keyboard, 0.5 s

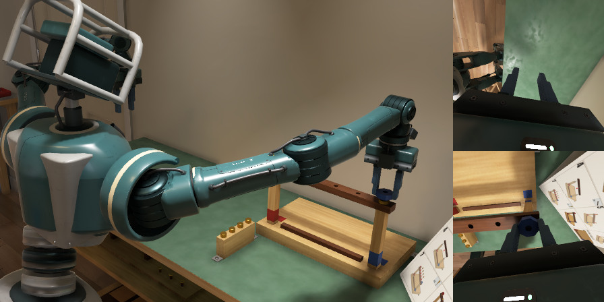R 399 511 1053, 0 100 0, 83 0 -56, 38. L -316 430 1466, -1 100 0, 69 1 73, 39. Base. Camera 764, 1 36 93, 100 -2 0

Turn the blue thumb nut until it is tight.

R> f1 q12 z11
